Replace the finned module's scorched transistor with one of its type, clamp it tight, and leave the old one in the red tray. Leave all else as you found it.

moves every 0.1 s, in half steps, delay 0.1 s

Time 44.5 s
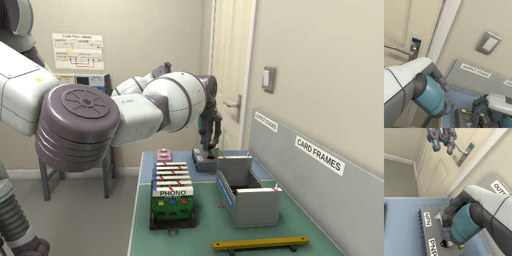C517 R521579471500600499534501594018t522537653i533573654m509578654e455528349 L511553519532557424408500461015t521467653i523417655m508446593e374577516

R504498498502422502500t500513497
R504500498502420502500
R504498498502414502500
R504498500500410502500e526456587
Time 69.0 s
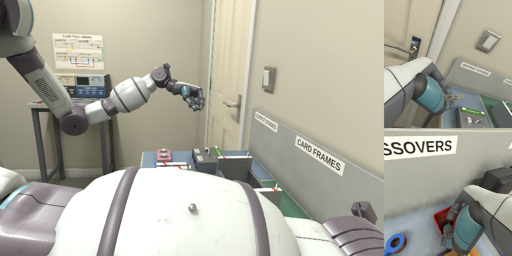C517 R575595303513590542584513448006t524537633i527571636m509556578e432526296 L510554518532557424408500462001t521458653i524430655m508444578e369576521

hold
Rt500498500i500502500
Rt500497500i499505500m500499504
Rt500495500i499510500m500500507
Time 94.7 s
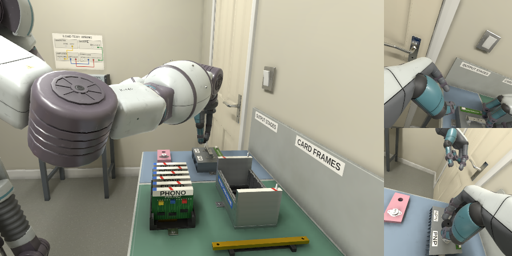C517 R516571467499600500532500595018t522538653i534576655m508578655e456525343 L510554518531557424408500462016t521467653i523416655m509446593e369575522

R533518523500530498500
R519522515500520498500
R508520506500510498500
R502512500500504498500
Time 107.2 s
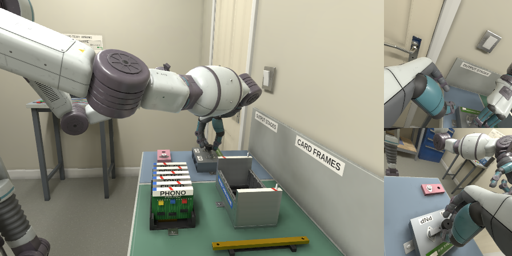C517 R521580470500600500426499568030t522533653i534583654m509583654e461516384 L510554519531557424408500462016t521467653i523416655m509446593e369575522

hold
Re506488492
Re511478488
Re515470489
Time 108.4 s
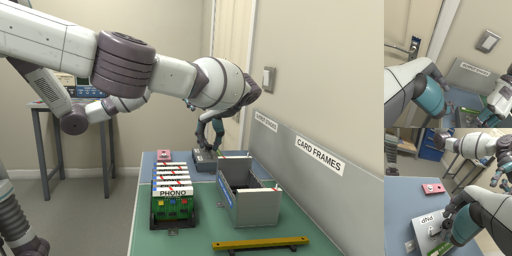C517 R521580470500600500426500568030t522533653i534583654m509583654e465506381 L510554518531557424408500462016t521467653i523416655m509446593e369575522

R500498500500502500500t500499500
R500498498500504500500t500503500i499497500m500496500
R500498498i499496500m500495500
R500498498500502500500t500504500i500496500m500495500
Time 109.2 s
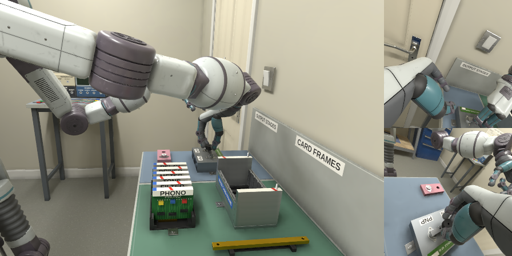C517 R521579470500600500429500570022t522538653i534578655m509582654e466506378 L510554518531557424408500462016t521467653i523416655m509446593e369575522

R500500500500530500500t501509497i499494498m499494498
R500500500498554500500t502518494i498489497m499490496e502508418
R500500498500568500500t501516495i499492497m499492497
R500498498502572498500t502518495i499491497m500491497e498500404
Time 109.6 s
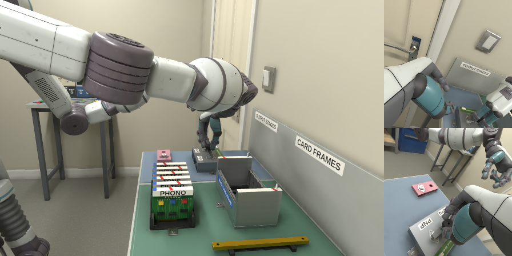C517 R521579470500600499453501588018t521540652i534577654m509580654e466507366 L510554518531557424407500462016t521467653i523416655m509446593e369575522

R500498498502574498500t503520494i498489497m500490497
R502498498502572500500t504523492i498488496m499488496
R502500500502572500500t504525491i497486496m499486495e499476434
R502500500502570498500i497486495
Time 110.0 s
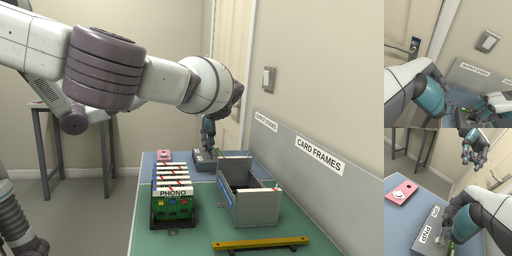C517 R521579470500600499502501600017t520541652i534576654m509580654e465505351 L509554518531557424408500462016t521467653i523416655m509446593e369575522

R502500498500568498500e502472458
R502500498500564500500e493506470
R504500500500554500500e487530479
R506500498502540498500e487536487
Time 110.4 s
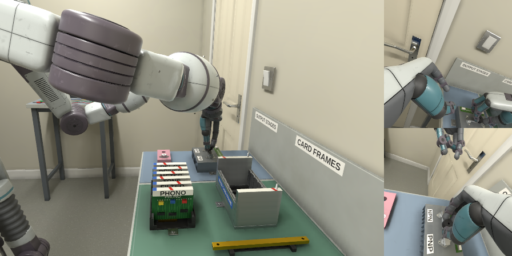C517 R521579470499600499543501590017t519540652i534576654m509580654e465505345 L509554518531557424408500462016t521467653i523416655m509446593e369575522

R506498498500528498500t506526491i498488496
R506498496500524498500
R506500498498524498500
R506500496498526500500
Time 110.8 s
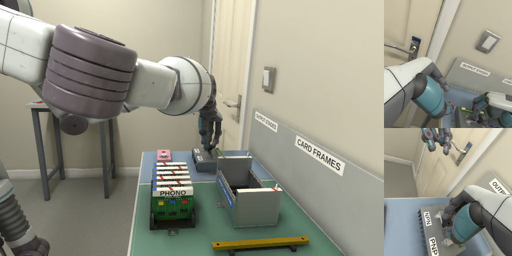C517 R521579470500600500558500581017t520540652i534576654m509580654e463508344 L510554518531557424408500462016t521467653i523416655m509446593e369575522

R506500496498526500500
R506500496500526498500
R506500496500524498500t507526490m499486494
R506500496500526500500
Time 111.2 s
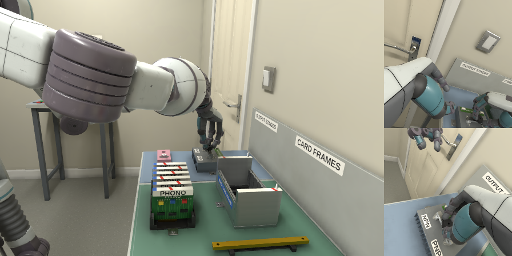C517 R521579470500600500571500570017t519540652i534575654m510580654e463510344 L509554518531557424408500462016t521467653i523416655m509446593e369575522

R506500496498526500500
R506500496498526500500
R502500500500498500500
hold
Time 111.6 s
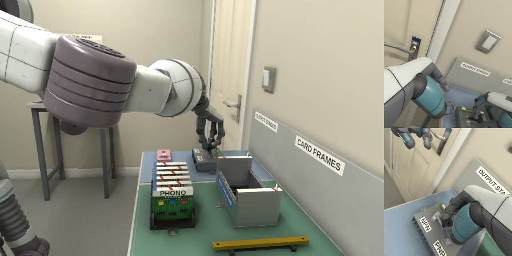C517 R520579471499600500578500562016t520541652i534574654m510581654e462511345 L509554518531557424408500462016t521467653i523416655m509446593e369575522

hold
hold
R502500498
R500500500500500500500 L500498500
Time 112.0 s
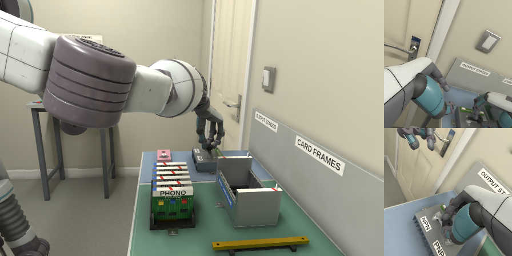C517 R520579471500600500576500565016t522541652i534574654m509580654e462511345 L510554518531557424408500462016t521467653i523416655m509446593e369575522

hold
hold
hold
R500500500 L500498500
hold
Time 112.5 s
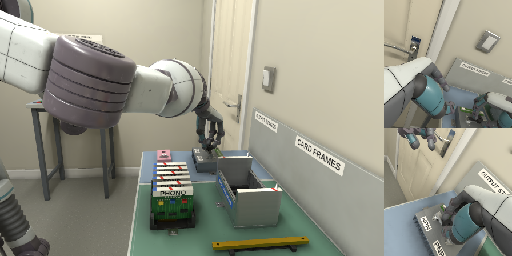C517 R520579471500600501576500565016t522541652i534574654m509580654e462511345 L510553518531557424408500462016t521467653i523416655m509446593e369575522

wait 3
R502498498t502514496i499494498m499491497
Rt500501500i500499500m500499500
Rt500499500i500501500m500501500
hold
R502500498500500500500t500500499i500501500m500501500
R502496498i500501500
R502476498t500496500i500504500m500504500
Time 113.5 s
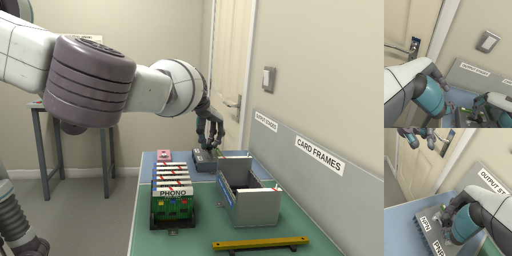C517 R521579471499600500576500565021t522538652i535577654m509583655e462511345 L510553518531557424408500462016t521467653i523416655m509446593e369575522

R500450498t500490501i500511500m500507500
R496422492504502502500t500487501i499515500m500510500 L500498500
R491412480510504506500t499487501i499514500m500511500e502464462
R482426451521512513500t499488500i499511500m500511500e485484423
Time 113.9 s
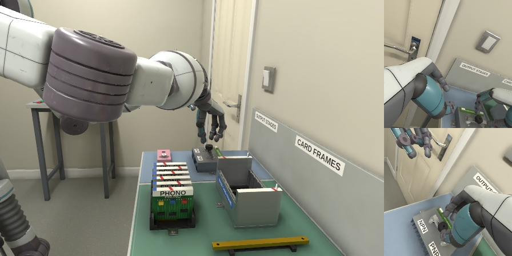C517 R520568469499600502576499565043t522528653i534590654m509591655e463506341 L510553518531557424407500462016t521467653i523416655m509446593e369575522

R473448425535520520500t500489500i500509500m500511500e463510388
R468472406543524526500t500491500i500508500m500508500e444532369
R466478404545524526500t500494500m500504500e434534369
R464482406545526526500m499500500e425532375
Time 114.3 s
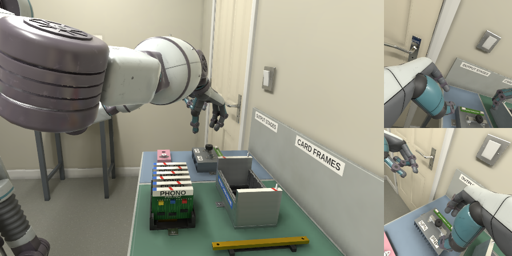C517 R515557456488596527584496553068t521515653i534602654m509604655e454509317 L510553518531557424407500462016t521467653i523416655m509446593e369575522

R462486410543526526500m500499500
R464484414543524526500
R468484418539522524500
R475492435531516519500
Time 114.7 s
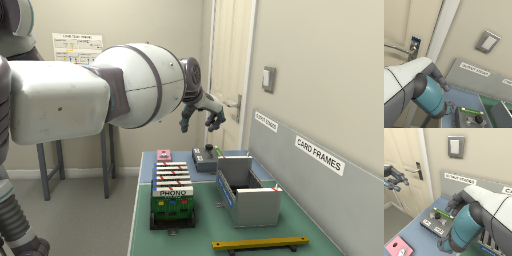C517 R507553439480581556593497537070t521513653i534603654m509603655e437514295 L510553518531557424408500462016t521467653i523416655m509446593e369575522

R482496455521512513500
R491498480512506509500
hold
hold
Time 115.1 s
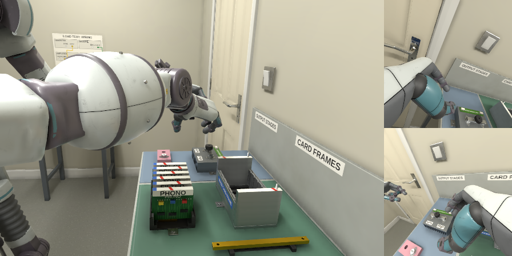C517 R504551432478571567595500530070t521513653i534603654m509603655e431515288 L510553518531557424408500462016t521467653i523416655m509446593e369575522

hold
hold
hold
hold
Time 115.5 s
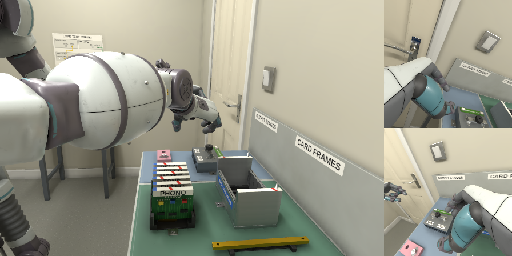C517 R504551432478571567595501530070t521513653i534603654m509603655e431515288 L510553518531557424408500462016t521467653i523416655m509446593e369575522

R500502500
R500504500
hold
hold
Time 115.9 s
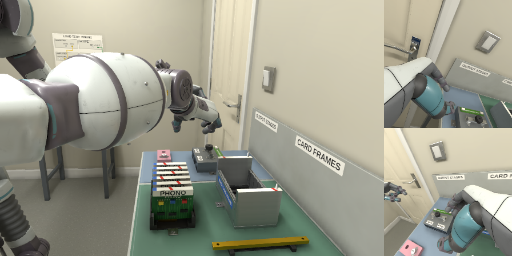C517 R504552432478571567595501530070t521513653i534603654m509603655e431515288 L510553518531557424408500462016t521467653i523416655m509446593e369575522

hold
hold
hold
hold
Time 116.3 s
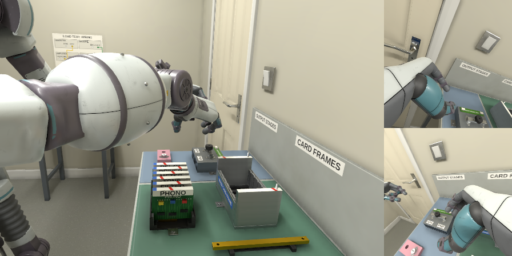C517 R504552432478571567595501530070t521513653i534603654m509603655e431515288 L510553518531557424408500462016t521467653i523416655m509446593e369575522

hold
hold
hold
hold
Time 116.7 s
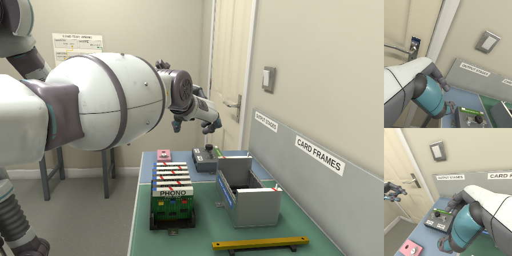C517 R504552432478571567595501530070t521513653i534603654m509603655e431515288 L510553518531557424408500462016t521467653i523416655m509446593e369575522

done
